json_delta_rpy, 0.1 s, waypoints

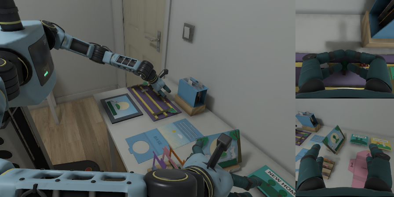R 580 -504 223, 73 45 -51, 52 -85 0, 112, tips 19 -66 131, 19 66 131, -19 66 131, -19 -66 131. L 656 126 22, 59 17 -79, 27 -96 0, 0, tips 19 7 108, 19 -7 108, -19 -13 109, -19 13 110. Base. Camera 363 -705 565, 19 81 -56, 98 -21 3

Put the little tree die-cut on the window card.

{"right": {"position": {"x": 0.0, "y": 0.2, "z": -0.1}, "ring": {"ring_x": 0.0, "ring_y": 0.1, "ring_z": 0.0}}, "left": {"position": {"x": -15.7, "y": -1.8, "z": 5.0}, "rotation": {"roll": 0.0, "pitch": 0.0, "yaw": -0.2}, "thumb": {"thumb_x": 0.0, "thumb_y": -0.6, "thumb_z": -0.5}, "index": {"index_x": 0.0, "index_y": 0.5, "index_z": -0.8}, "middle": {"middle_x": 0.0, "middle_y": 3.9, "middle_z": -2.4}, "ring": {"ring_x": 0.0, "ring_y": -3.7, "ring_z": -2.0}}, "base": {"forward": -0.1, "left": 0.0, "turn_left": 0.0}}
